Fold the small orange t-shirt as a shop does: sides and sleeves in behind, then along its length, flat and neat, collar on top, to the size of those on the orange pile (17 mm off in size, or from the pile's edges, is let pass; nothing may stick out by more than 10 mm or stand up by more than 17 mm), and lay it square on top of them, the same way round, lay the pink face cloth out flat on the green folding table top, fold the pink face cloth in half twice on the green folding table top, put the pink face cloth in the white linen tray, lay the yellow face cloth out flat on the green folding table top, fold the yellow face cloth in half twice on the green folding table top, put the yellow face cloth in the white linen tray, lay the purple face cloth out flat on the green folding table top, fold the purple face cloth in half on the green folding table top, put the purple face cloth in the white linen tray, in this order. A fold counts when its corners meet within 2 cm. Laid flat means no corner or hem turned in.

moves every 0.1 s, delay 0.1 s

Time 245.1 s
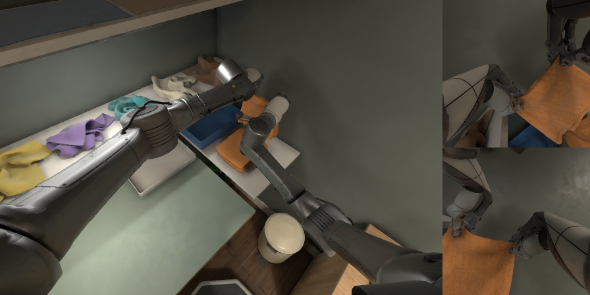C550 R554622407530563571558428539000t517543635i527559637m506551634r489551631e570633289 L533621431508592539426532441003t516463635i525445636m507443637r489448632e458577325

Rt502517494 L498498496t502482494
Rt502517494 Lt502482494
Rt502517494 Lt502482494
R499499498t502517494 Lt502482494
Rt502517494 Lt502482494
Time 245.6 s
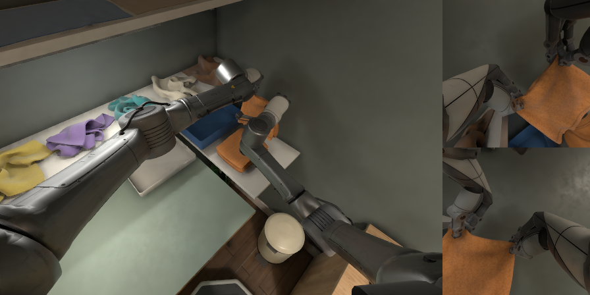C550 R554621407530563571558428539000t517543635i527559637m506551634r489551631e569633289 L532621430508592539426532441003t516463635i525445636m507443637r489448632e458577325

Rt502517494 Lt502482494
Rt502517494 Lt502482494
Rt502517494 Lt502482494
Rt502517494 Lt502482494
Rt502517494 Lt502482494
Rt502517494 Lt502482494
Rt502517494 Lt502482494
Rt502517494 Lt502482494
Rt502517494 Lt502482494
Rt502517494 L498499497t502482494
R496502498500501500500t502517494 L497502497501501500500t502482494
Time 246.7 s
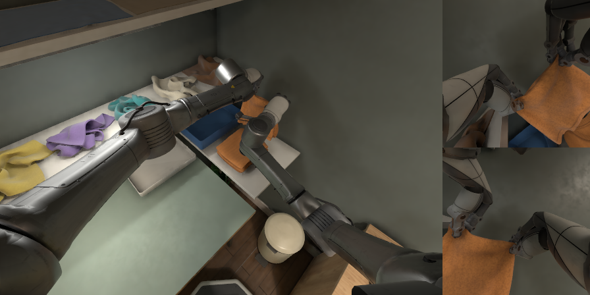C550 R554621407530563571558428539000t517543635i527559637m506551634r489551631e570633289 L532621430508592539426532441003t516463635i525445636m507443637r489448632e458577325

R493505497500502500500t502517494 L495505497t502482494
R490508495t502517494 L493508496501501500500t502482494
R488509494500502500500t502517494e496499503 L491510495501501500500t502482494
R489510492t502517494e501497505 L491510493501501500500t502482494
R489509491t502517494e500499502 L491509491502501500500t502482494
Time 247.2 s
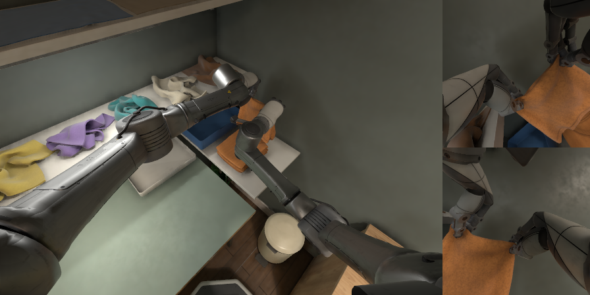C550 R550625405532563570559428538000t517543635i527559637m506551634r489551631e567633289 L530625430508591540425532443003t516463635i525445636m507443637r489448632e455580324

R489508489t502517494 L490508489t502482494
R488507489500500501500t502517494 L487507488501500501500t502482494e483509498
R487507489501500501500t502517494e499500500 L487507487t502482494
R488507489t502517494e504498503 L487508487t502482494
R490507489t502517494e501500501 L489508488t502482494
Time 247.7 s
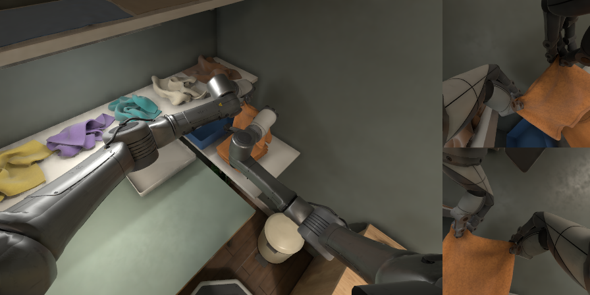C550 R544631400532563571559428537000t517543635i527559637m506551634r489551631e567634288 L524630425508590542424533444003t516463635i525445636m507443637r489448632e445587323

R490507490t502517494 L490508489t502482494
R490508490t502517494 L489509488t502482494
R490509489t502517494 L489508488t502482494
R490509489t502517494 L489509488t502482494
R491508490500499500500t502517494 L490509489500499500500t502482494
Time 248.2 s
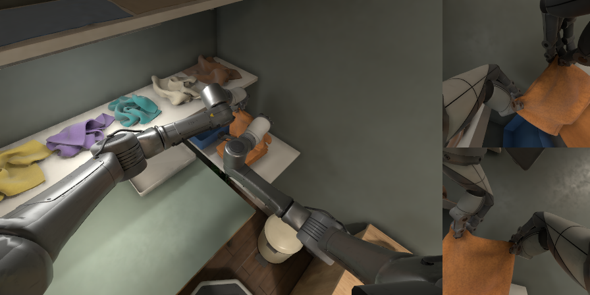C550 R540635395532563571559429537000t517543635i527559637m506551634r489551631e566636285 L519635420508590542424533444003t516463635i525445636m507443637r489448632e437594320

R491508490t502517494 L491509489t502482494
R492509490t502517494 L491509490t502482494
R493508491t502517494 L491508491t502482494
R494507492t502517494 L492507491t502482494
R495505494500499500500t502517494 L495505493t502482494
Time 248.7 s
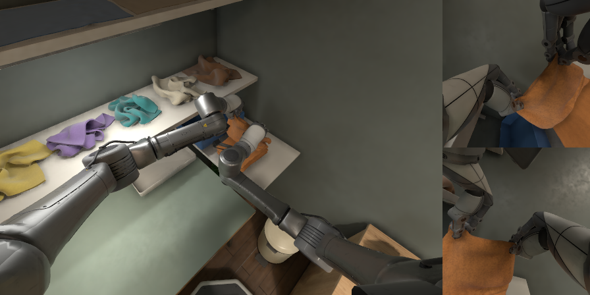C550 R535640391531563571559429537000t517543635i527559637m506551634r489551631e564638282 L514640415507590542425533443003t516463635i525445636m507443637r489448632e431600316

R496503496t502517494 L496504495500499500500t502482494
R499501497t502517494 Lt502482494
Rt502517494 Lt502482494
Rt502517494 L500499498t502482494
Rt502517494 L500499498t502482494
Rt502517494 Lt502482494
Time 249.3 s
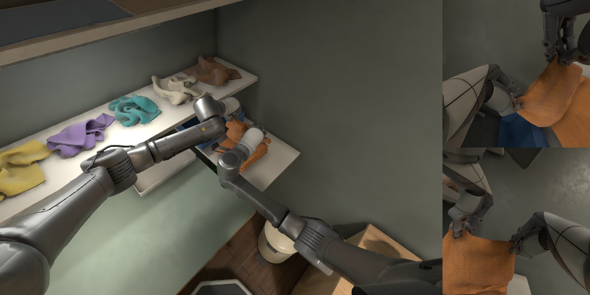C550 R534642389531563571559429538000t517543635i527559637m506551634r489551631e564639280 L512642413507590542425533442003t516463635i525445636m507443637r489448632e429602314

Rt502517494 Lt502482494
Rt502517494 L500499499t502482494
R500499499t502517494 L501499500t502482494
Rt502517494 L501499500t502482494
Rt502517494 Lt502482494
Rt502517494 Lt502482494
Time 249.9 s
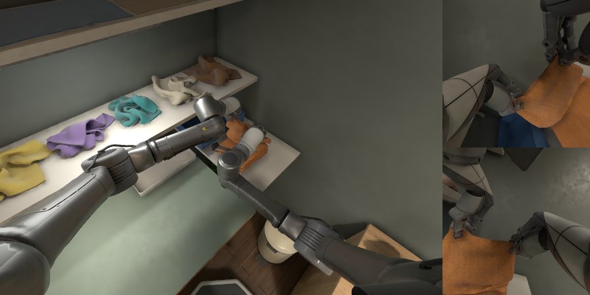C550 R534642389531563571559429538000t517543635i527559637m506551634r489551631e564638280 L513642414507590542425533442003t516463635i525445636m507443637r489448632e430602315

Rt502517494 Lt502482494
Rt502517494 Lt502482494
R498501496t502517494 L497500496t502482494
R495503493t502517494 L494502493t502482494
R492504491500499501500t502517494 L491505490t502482494
R490506489t502517494 L489507489t502482494
R489507489500499500500t502517494 L490508489t502482494
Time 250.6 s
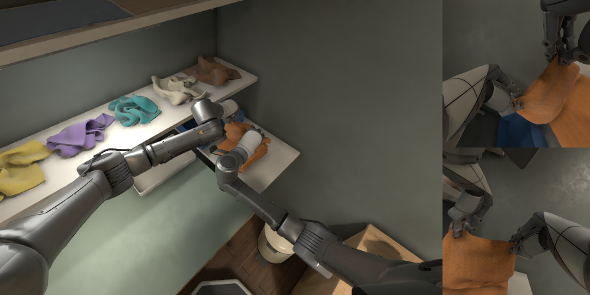C550 R531644387529564571559429539000t517543635i527559637m506551634r489551631e563639279 L510644411507590542425533442003t516463635i525445636m507443637r489448632e427604313

R490508490t502517494 L490508489t502482494
R492509491t502517494 L490509490t502482494
R492509491t502517494 L491509490500501499500t502482494
R492510491t502517494 L493510490t502482494
R493510491t502517494 L492511491t502482494
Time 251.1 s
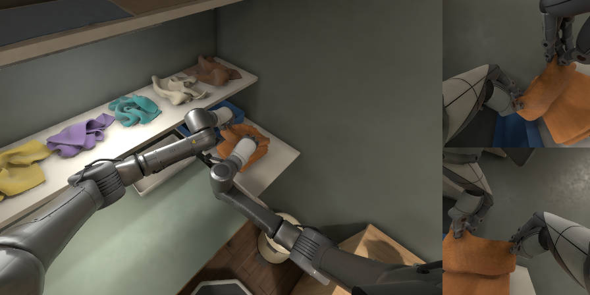C550 R526650382529563572559429539000t517543635i527559637m506551634r489551631e560641276 L505649406508590543425534443003t516463635i525445636m507443637r489448632e421609308

R494511492t502517494e498500500 L492511492501500500500t502482494
R494512492500500499500t502517494e497499500 L493511492501500499500t502482494
R494512493t502517494 L494513492t502482494
R494513493t502517494 L494513493500501499500t502482494
R495513494t502517494 L494513494t502482494
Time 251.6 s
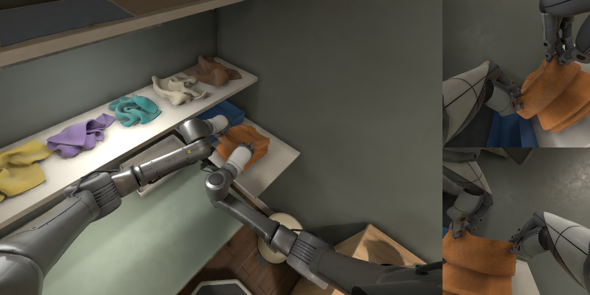C550 R523657378530563572558428539000t517543635i527559637m506551634r489551631e558642274 L501657402509590543426535443003t516463635i525445636m507443637r489448632e418614303

R496511495500500499500t502517494 L496511495500500499500t502482494
R497508496t502517494 L497509495t502482494
R499506497t502517494 L498506496501500499500t502482494
Rt502517494 Lt502482494
R500500498t502517494 Lt502482494
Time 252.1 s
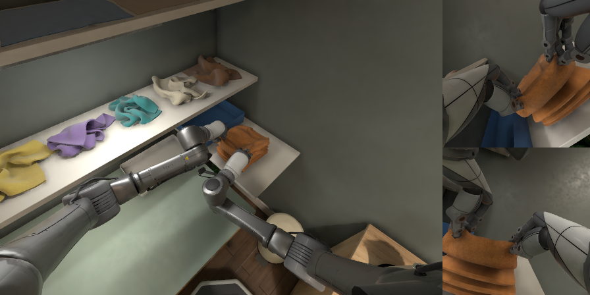C550 R521662377531563572557428539000t517543635i527559637m506551634r489551631e556642273 L499662400511589544426537443003t516463635i525445636m507443637r489448632e417617300

Rt502517494 Lt502482494
Rt502517494 Lt502482494
Rt502517494 Lt502482494
Rt502517494 Lt502482494
R501499499t502517494 Lt502482494
Rt502517494 Lt502482494
Rt502517494 Lt502482494
R501499499t502517494 Lt502482494
Rt502517494 Lt502482494
Rt502517494 Lt502482494
Rt502517494 Lt502482494
Rt502517494 Lt502482494
Rt502517494 Lt502482494
Rt502517494 Lt502482494
R503494502t502517494 L503495501t502482494
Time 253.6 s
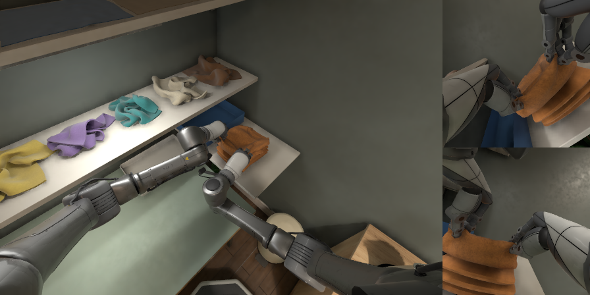C550 R521662377531563571557428539000t517543635i527559637m506551634r489551631e556642273 L499662400511589544426537443003t516463635i525445636m507443637r489448632e417618300

R505489504t502517494 L505489504500500501500t502482494
R508484507500500501500t502517494 L508483507499500502500t502482494
R510480509t502517494 L511479509t502482494
R510478509t502517494 L512478510500500501500t502482494
R511478509500500501500t502517494 L511479510500500502500t502482494
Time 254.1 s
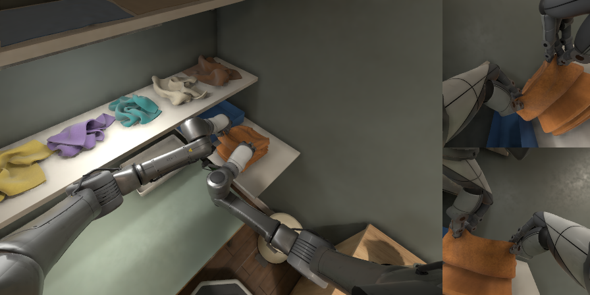C550 R525655381530563571558429539000t517543635i527559637m506551634r489551631e558641274 L503654404509590543425535443003t516463635i525445636m507443637r489448632e419613304

R511479509t502517494 L511478510t502482494
R511479509t502517494 L511478510t502482494e510483516
R511479509501500500500t502517494e509495512 L511479509t502482494e510483515
R511479509t502517494 L511479509t502482494e511484514
R511479509501500500500t502517494 L512479510t502482494e513484513
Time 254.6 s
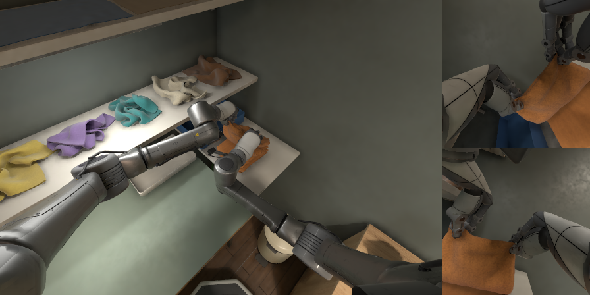C550 R530645386529564571559429539000t517543635i527559637m506551634r489551631e563640278 L509644410508590543425534443003t516463635i525445636m507443637r489448632e424605312

R510479509t502517494 L512479510t502482494e514483513
R511480509501501500500t502517494 L512479509t502482494
R511480509t502517494 L512479509t502482494
R511480509501501501500t502517494 L512479510501501500500t502482494
R511480509502501501500t502517494 L512480511t502482494
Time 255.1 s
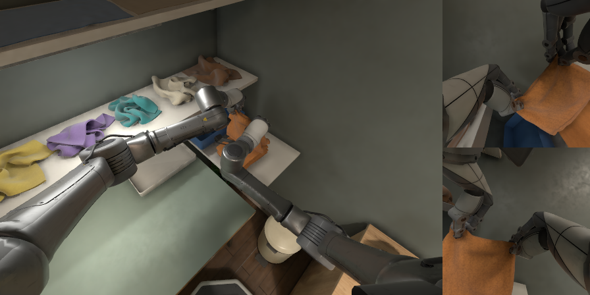C550 R537633392530563572559429538000t517543635i527559637m506551634r489551631e566637283 L516633416508590542425533443003t516463635i525445636m507443637r489448632e430597318

R511481509502501500500t502517494 L512481510501501500500t502482494
R511481509502502499500t502517494 L513481510502502500500t502482494
R510483508502502499500t502517494 L511482509t502482494
R508486507503501499500t502517494 L509485508502501499500t502482494
R506488505503501499500t502517494 L507489505t502482494
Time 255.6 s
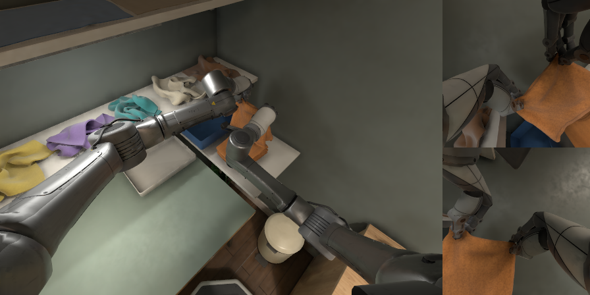C550 R542625397531561573560428535000t517543635i527559637m506551634r489551631e567634288 L522624422509589544423534446003t516463635i525445636m507443637r489448632e437588323

R504491503t502517494 L505491503t502482494
R502495501t502517494 L502495501501500500500t502482494
Rt502517494 L500497499t502482494
Rt502517494 Lt502482494
Rt502517494 Lt502482494
